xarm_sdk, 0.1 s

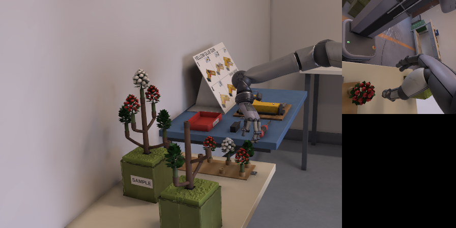R 416 -293 165, 17 14 -97, -62 79 1, 58, tips 13 4 105, 20 75 105, 6 75 105, -8 34 55. Base. Camera 216 1068 705, 31 -90 -31, -95 -31 -6
arm.set_servo_cartesian([416.1, -293.1, 165.1, 179.5, 12.9, -141.9])
arm.set_gripper_position(612)
arm.move_thumb(12.6, 4.0, 104.5)
arm.move_index(20.1, 74.6, 105.4)
arm.move_middle(5.5, 74.7, 105.0)
arm.move_ring(-8.2, 33.9, 55.5)
base.move(0.0, 0.0, 0.0)

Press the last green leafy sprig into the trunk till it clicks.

arm.set_servo_cartesian([428.5, -356.0, 149.2, 179.9, 12.8, -142.0])
arm.set_gripper_position(614)
arm.move_thumb(13.0, 4.7, 104.5)
arm.move_index(20.1, 74.8, 105.4)
arm.move_middle(5.5, 74.5, 105.1)
arm.move_ring(-8.1, 34.0, 55.2)
base.move(0.2, 0.0, 0.0)
